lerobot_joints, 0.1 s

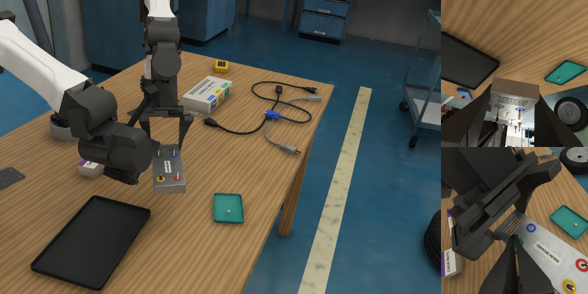R joints 11 19 95 59 39 100, 403 -69 165, -7 77 -63, 100 9 -1, 5. L joints 44 21 80 47 90 -1, 387 -19 129, 37 -36 -85, 71 71 0, 64. Camera 905 -619 635, -44 72 -53, 82 57 8
{"right_j1.pos": 11.3, "right_j2.pos": 19.0, "right_j3.pos": 94.5, "right_j4.pos": 59.0, "right_j5.pos": 39.5, "right_j6.pos": 100.1, "right_grip.pos": 6, "left_j1.pos": 44.4, "left_j2.pos": 21.2, "left_j3.pos": 80.5, "left_j4.pos": 47.0, "left_j5.pos": 89.9, "left_j6.pos": -0.6, "left_grip.pos": 85}

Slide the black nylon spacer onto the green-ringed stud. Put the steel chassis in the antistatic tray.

{"right_j1.pos": 11.3, "right_j2.pos": 19.2, "right_j3.pos": 94.7, "right_j4.pos": 58.6, "right_j5.pos": 39.5, "right_j6.pos": 100.2, "right_grip.pos": 0, "left_j1.pos": 44.4, "left_j2.pos": 21.2, "left_j3.pos": 80.5, "left_j4.pos": 47.0, "left_j5.pos": 89.9, "left_j6.pos": -0.4, "left_grip.pos": 71}
